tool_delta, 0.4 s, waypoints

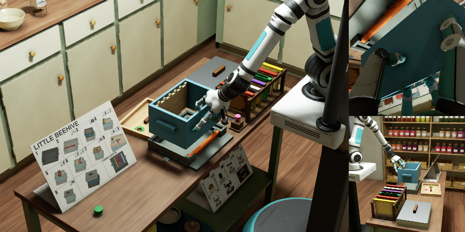R 118 1298 1826, -48 81 34, -65 -59 48, 19, tips 0 -19 145, 90 -30 145, 9 15 146, -8 14 146, -89 -29 145. Base. Camera 1488, 0 58 81, 100 0 0

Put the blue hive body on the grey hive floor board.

R476487522498499500485t500520489i500500500m497477486r503477486l500500499 B500500500
